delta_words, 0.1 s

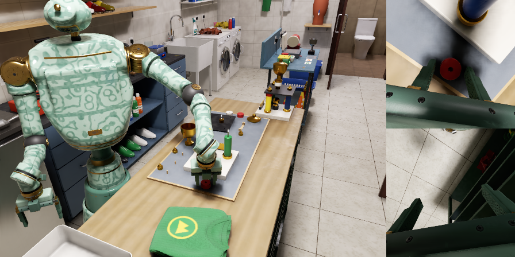R -595 774 770, 0 100 0, 95 0 32, 110. L 28 687 860, -1 95 30, 100 0 2, 54. Base. Camera 1581, -1 46 89, 100 3 0

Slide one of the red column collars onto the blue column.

L down 6 tipaway 0 B500500500
